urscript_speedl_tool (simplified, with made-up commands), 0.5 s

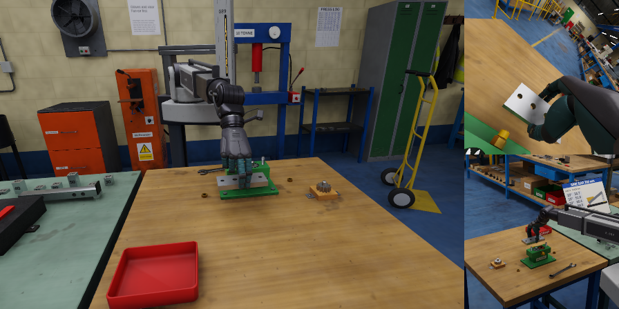R 20 301 610, -1 100 1, 14 1 -99, 52, tips 15 13 122, 24 80 123, 7 80 123, -8 29 65, -16 31 56. Base. Camera 394, -1 36 93, 100 2 0

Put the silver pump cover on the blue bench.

speedl(in_tool([-0.019, 0.054, 0.131, 0.01, 0.00, 0.02]), a=5)
rq_move(153)
set_thumb([0.000, 0.000, 0.000])
set_index([0.000, 0.000, 0.000])
set_middle([0.000, 0.000, 0.000])
set_ring([0.000, 0.000, 0.000])
set_little([0.000, 0.000, 0.000])
set_base([0.000, 0.000, 0.000])
